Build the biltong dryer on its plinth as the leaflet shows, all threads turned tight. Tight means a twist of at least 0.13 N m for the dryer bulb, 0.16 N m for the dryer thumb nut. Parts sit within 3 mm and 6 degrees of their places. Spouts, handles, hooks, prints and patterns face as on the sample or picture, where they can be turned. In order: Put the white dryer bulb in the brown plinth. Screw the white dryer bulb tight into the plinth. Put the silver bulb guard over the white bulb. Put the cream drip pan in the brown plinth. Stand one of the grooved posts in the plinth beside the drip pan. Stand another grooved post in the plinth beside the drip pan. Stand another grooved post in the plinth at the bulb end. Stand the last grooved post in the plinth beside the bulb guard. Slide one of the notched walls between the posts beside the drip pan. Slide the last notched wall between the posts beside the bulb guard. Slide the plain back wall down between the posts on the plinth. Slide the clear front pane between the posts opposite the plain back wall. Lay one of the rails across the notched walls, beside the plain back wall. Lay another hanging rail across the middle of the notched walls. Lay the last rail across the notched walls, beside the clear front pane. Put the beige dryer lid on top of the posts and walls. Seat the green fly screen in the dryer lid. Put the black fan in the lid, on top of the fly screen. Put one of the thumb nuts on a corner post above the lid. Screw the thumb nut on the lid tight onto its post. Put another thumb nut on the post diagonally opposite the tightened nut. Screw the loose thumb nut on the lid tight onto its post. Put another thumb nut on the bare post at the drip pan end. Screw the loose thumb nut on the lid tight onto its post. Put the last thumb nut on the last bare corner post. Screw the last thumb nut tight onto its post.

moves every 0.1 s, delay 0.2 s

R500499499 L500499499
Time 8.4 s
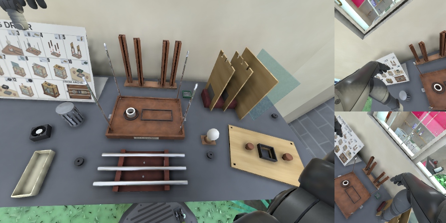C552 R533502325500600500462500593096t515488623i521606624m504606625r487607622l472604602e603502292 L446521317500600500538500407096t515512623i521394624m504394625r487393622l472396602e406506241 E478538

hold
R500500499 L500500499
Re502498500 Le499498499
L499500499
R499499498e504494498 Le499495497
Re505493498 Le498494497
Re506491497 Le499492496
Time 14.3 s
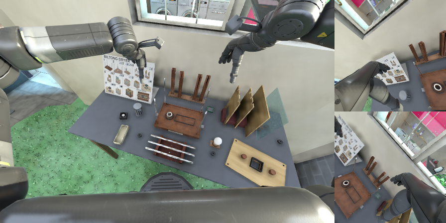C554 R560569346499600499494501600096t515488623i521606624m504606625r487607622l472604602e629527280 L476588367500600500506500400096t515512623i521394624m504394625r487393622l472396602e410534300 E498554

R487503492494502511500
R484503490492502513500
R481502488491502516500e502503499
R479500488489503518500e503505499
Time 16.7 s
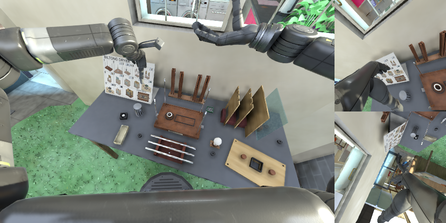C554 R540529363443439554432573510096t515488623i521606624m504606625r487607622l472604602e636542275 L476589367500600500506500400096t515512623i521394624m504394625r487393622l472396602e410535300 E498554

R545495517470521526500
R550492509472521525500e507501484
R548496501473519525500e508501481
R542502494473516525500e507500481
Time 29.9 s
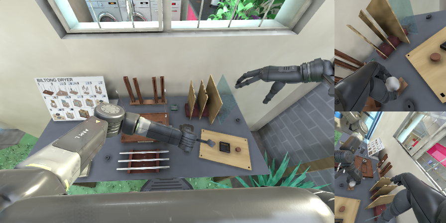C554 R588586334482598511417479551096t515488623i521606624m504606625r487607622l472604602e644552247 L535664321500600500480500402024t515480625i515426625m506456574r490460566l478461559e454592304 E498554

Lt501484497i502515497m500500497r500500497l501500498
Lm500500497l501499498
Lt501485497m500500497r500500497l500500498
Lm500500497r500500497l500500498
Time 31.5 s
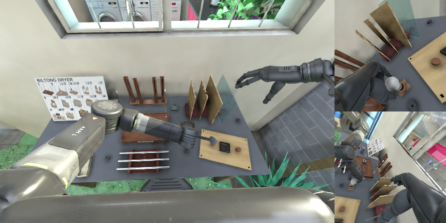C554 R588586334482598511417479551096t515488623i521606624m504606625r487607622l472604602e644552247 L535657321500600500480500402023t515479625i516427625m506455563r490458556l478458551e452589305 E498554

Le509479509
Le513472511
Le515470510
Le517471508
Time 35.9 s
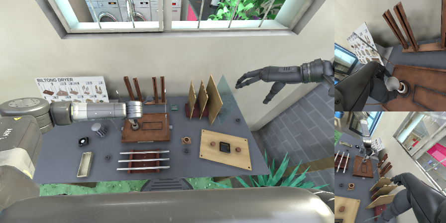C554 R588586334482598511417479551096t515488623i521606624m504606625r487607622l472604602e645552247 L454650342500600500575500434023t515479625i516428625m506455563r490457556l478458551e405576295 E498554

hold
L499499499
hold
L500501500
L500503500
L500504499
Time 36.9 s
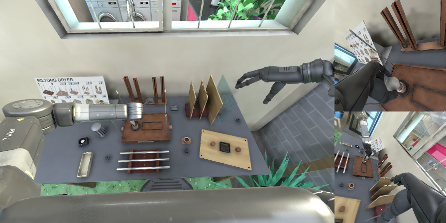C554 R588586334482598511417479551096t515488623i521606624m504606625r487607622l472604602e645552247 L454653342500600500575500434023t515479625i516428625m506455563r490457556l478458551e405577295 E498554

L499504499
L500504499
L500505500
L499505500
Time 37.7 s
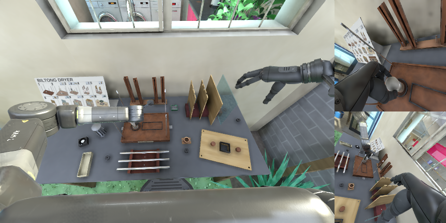C554 R588586334482598511417479551096t515488623i521606624m504606625r487607622l472604602e645552247 L454657342500600500575500434022t514479625i515427625m506455563r490457555l478458551e406579295 E498554

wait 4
Lt502484497
L501499500t501495499i501505499m500500501r500500501l500500501
Lt500505500i500495500m500500502r500501502l500501502
Lm500500503r500501503
Lt501504500i499497500m500500503l501501502
Lt502502500i498499500m500500503r500500502
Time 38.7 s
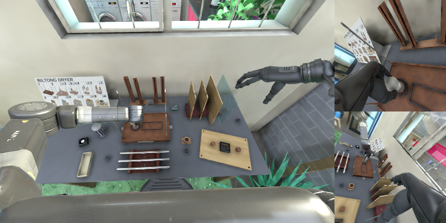C554 R588586334482598511417479551096t515488623i521606624m504606625r487607622l472604602e645552247 L454657342500600500575500434024t513479624i515425625m506455564r490458556l478458551e407580295 E498554

Ll501500502
Lt502498500i499502500r500500501
Lt501491499i501509499m500500501r500500501
Lt501484498i502516498
Lt501481497i503519497m500500501r500500501
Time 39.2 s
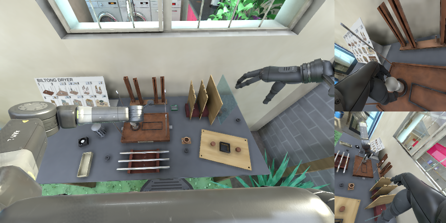C554 R588586334482598511417479551096t515488623i521606624m504606625r487607622l472604602e645552247 L454657342500600500575500434029t515483624i513423625m506455568r490458560l479459554e406580295 E498554

Lt496484497
Li504518496m500500501l500500501
Lt495483497i505518496
Lt496482496i506519495
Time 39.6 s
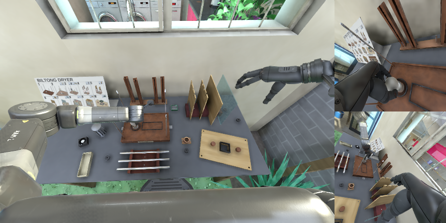C554 R588586334482598511417479551096t515488623i521606624m504606625r487607622l472604602e645552247 L454657342500600500575500434022t515478624i514426626m506455569r490458561l479459555e407580295 E498554

Lt496481497i506519496
L498499499t497479497i504520495
Lt498478498i502520496m500500501
Lt501478498i500519495
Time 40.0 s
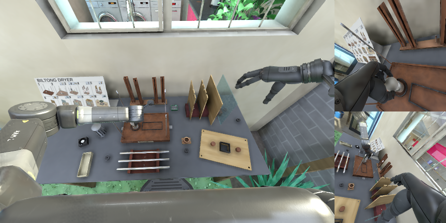C554 R588586334482598511417479551096t515488623i521606624m504606625r487607622l472604602e645552247 L454657342500600500575500434020t506477624i523428626m506455569r490458561l478459555e406580295 E498554

Lt503479498i497519495r500500501
Lt497498500i504501500
Lt496502500i504497500
Lt498504500i503496500
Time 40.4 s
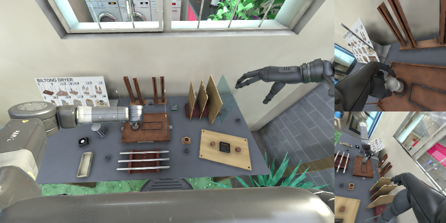C554 R588586334482598511417479551096t515488623i521606624m504606625r487607622l472604602e644552247 L454657342500600500575500434011t496471624i532435625m506455570r490458561l478459555e406579295 E498554

Lt504506500i497493500
Lt513509500i488491500
Lt519509500i481491500
Lt518505500i483496500
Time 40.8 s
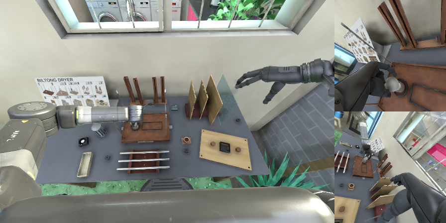C554 R588586334482598511417479551096t515488623i521606624m504606625r487607622l472604602e645552247 L454657342500600500575500434016t494474624i535431625m506455570r490458562l478459556e406579295 E498554

Lt511498499i490504499
Lt505488498i498513498
Lt502482497i502518497
Lt497483497i503518497
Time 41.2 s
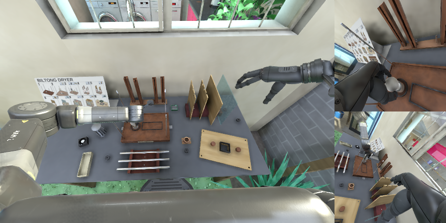C554 R588586334482598511417479551096t515488623i521606624m504606625r487607622l472604602e645552247 L454657342500600500575500434026t515481625i514424625m506455570r490458562l478459556e406579295 E498554

Lt496484497
Lt496483496i504518496
L499500499t496482497i505518496
L499500499t496481497i506519496
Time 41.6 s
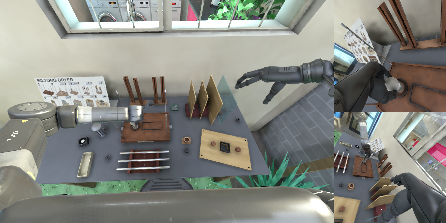C554 R588586334482598511417479551096t515488623i521606624m504606625r487607622l472604602e645552247 L454657342500600500575500434022t513478624i515427626m506455570r490458562l478459556e406579295 E498554

Lt496479497i505519495
Lt498478497i503520495
Lt500478498i501520495
Lt503479499
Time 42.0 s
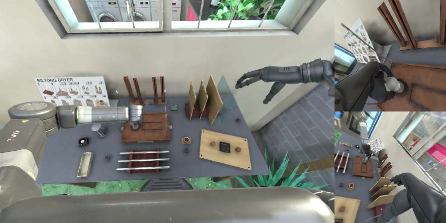C554 R588586334482598511417479551096t515488623i521606624m504606625r487607622l472604602e644552247 L454657342500600500575500434019t504476624i524429626m506455570r490458562l478459556e406580295 E498554

Lt497497500i504502500
Lt497501500i504498500
Lt497503500i504497500
Lt501505500i499495500
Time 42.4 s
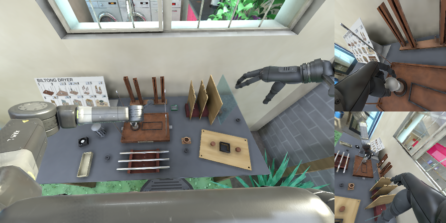C554 R588586334482598511417479551096t515488623i521606624m504606625r487607622l472604602e644552247 L454657342500600500575500434010t494470624i532435625m506455570r490458562l478459556e406580295 E498554

Lt509508500i491491500
Lt518510500i483491500
Lt520508500i481493500
Lt514501500i487500500
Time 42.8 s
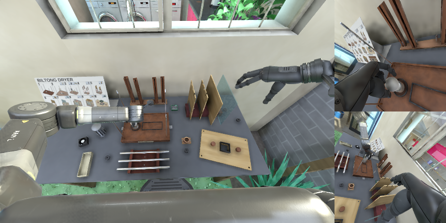C554 R588586334482598511417479551096t515488623i521606624m504606625r487607622l472604602e645552247 L454657342500600500575500434018t496475624i532429625m506455570r490458562l478459556e406580295 E498554

Lt507491499i495509499
Lt502483497i501517497
Lt501482497i502519497
Lt497484497i503518497
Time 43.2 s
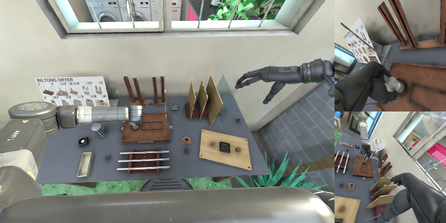C554 R588586334482598511417479551096t515488623i521606624m504606625r487607622l472604602e645552247 L454657342500600500575500434025t515480624i514425625m506455570r490458562l478459556e406580295 E498554

Lt496484496i504518496
Lt495483496i505518495
Lt495481496i506519495
Lt496480497i506519496
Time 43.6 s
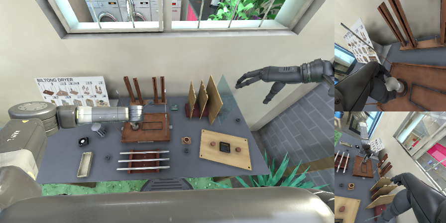C554 R588586334482598511417479551096t515488623i521606624m504606625r487607622l472604602e645552247 L454657342500600500575500434022t512478624i516427626m506456570r490458562l478459556e406580295 E498554

Lt497479498i505519496
Lt499478498i502519496
Lt502478498i500519495
Li497518495
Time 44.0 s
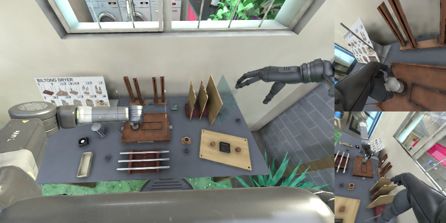C554 R588586334482598511417479551096t515488623i521606624m504606625r487607622l472604602e644552247 L454657342500600500575500434016t501475624i527431626m506455570r490458562l478459556e406580295 E498554

Lt497499500i504500500
Lt496503500i504497500
L498500500t498504500i502495500
Lt505507500i495492500
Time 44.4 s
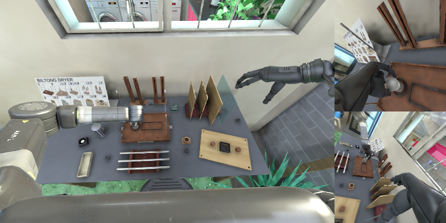C554 R588586334482598511417479551096t515488623i521606624m504606625r487607622l472604602e644552247 L454657342500600500575500434011t494471624i533435625m506455570r490458562l478459556e406580295 E498554

Lt515509500i486491500
Lt520509500i481492500
Lt517504500i485497500
Lt509496499i492505499
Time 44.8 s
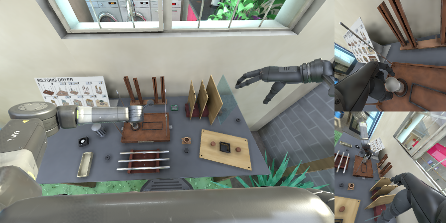C554 R588586334482598511417479551096t515488623i521606624m504606625r487607622l472604602e645552247 L454657342500600500575500434024t503479625i526425625m506455570r490458562l478459556e407580295 E498554

Lt504486498i499515498
Lt502482497i502519497
Lt497484497
Lt496484497i503518497
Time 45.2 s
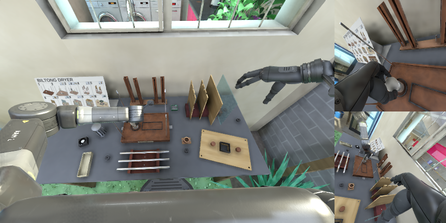C554 R588586334482598511417479551096t515488623i521606624m504606625r487607622l472604602e645552247 L454657342500600500575500434023t515478624i514426625m506455570r490458562l478459556e407580295 E498554

Lt495483497i504518496
Lt496482497i506518496
Lt496481496i506519495
Lt497479497i505519495
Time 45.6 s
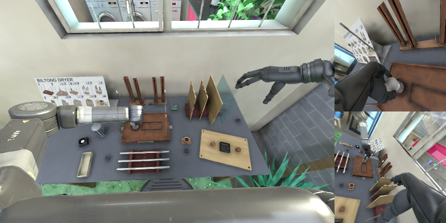C554 R588586334482598511417479551096t515488623i521606624m504606625r487607622l472604602e644552246 L454657342500600500575500434022t510478624i517427626m506455570r490458562l478459556e406580295 E498554

Lt499478497i503520495
Lt500478498
Li498519496
Lt497498500i504501500
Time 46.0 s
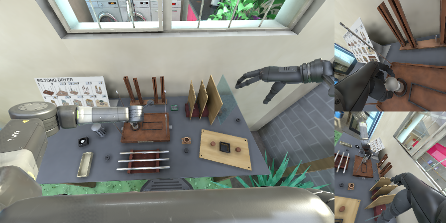C554 R588586334482598511417479551096t515488623i521606624m504606625r487607622l472604602e644552247 L454657342500600500575500434014t499474624i529433625m506455570r490458562l478459556e406580295 E498554

Lt496502500i504498500
Lt497503500i503496500
Lt502505500i498493500
Lt511509500i489491500
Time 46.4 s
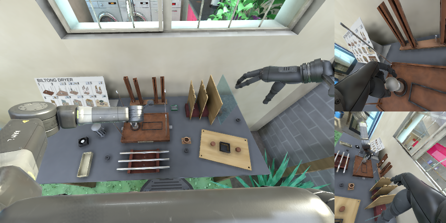C554 R588586334482598511417479551096t515488623i521606624m504606625r487607622l472604602e644552247 L454657342500600500575500434013t493473624i535434625m506455570r490458562l478459556e406580295 E498554

Lt519510500i482491500
Lt519507500i482494500
Lt513499500i489502500
Lt506489499i497511499
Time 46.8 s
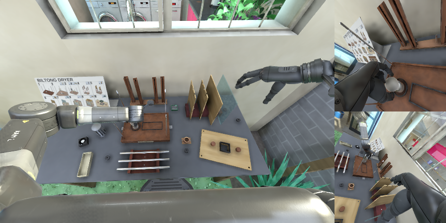C554 R588586334482598511417479551096t515488623i521606624m504606625r487607622l472604602e645552247 L454657342500600500575500434027t507481624i521424626m506455570r490458562l478459556e407580295 E498554

Lt502482497i501518497
L499500499t497483497i503518497
Li503518496
Lt496484496i504518496
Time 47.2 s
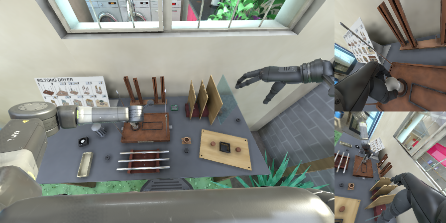C554 R588586334482598511417479551096t515488623i521606624m504606625r487607622l472604602e645552247 L454657342500600500575500434022t516478624i514426625m506455570r490458562l478459556e407580295 E498554

Lt496483496i504518495
Lt495481496i505519495
Lt496480497i505519495
Lt497479498i504519496
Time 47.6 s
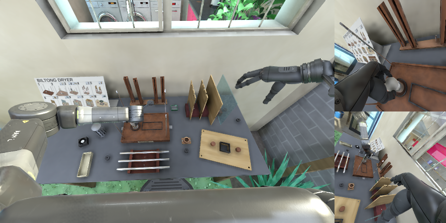C554 R588586334482598511417479551096t515488623i521606624m504606625r487607622l472604602e644552246 L454657342500600500575500434021t509478624i519428626m506455570r490458562l478459556e406580295 E498554

Lt500478498i502520496
Lt502478498i499519496
Lt496497500i504503500
Lt496500500i504500500
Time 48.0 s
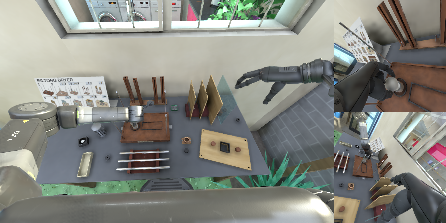C554 R588586334482598511417479551096t515488623i521606624m504606625r487607622l472604602e644552247 L454657342500600500575500434013t498472624i530433626m506455570r490458562l478459556e406580295 E498554

Lt496502500i504498500
L498500500t500504500i501496500
Lt507508501i493492500
Lt516510501i484490500
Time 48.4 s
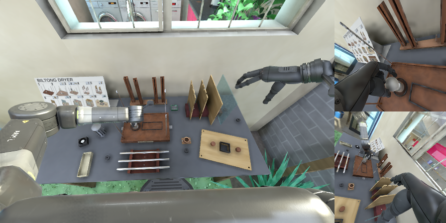C554 R588586334482598511417479551096t515488623i521606624m504606625r487607622l472604602e645552247 L454658342500600500575500434013t493473624i535433626m506455570r490458562l478459556e406580295 E498554

Lt520508500i480492500
Lt516503499i486498500
Lt508493498i494508499
Lt503485497i500516497
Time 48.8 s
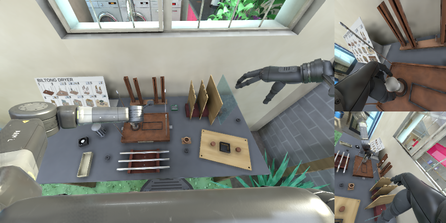C554 R588586334482598511417479551096t515488623i521606624m504606625r487607622l472604602e645552247 L454658342500600500575500434028t511482625i517423626m506455570r490458562l478459556e407580295 E498554

Lt501482497i502519497
Lt497484497i503518497
Lt496484497i504517496
Lt495483496i505518495
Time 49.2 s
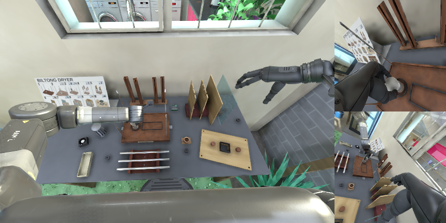C554 R588586334482598511417479551096t515488623i521606624m504606625r487607622l472604602e645552247 L454658342500600500575500434022t516478624i514427626m506456570r490458562l478459556e407580295 E498554

Lt495482496i505518495
Lt496480497i505519495
Lt497479498i504519496
Lt499478498i502519496
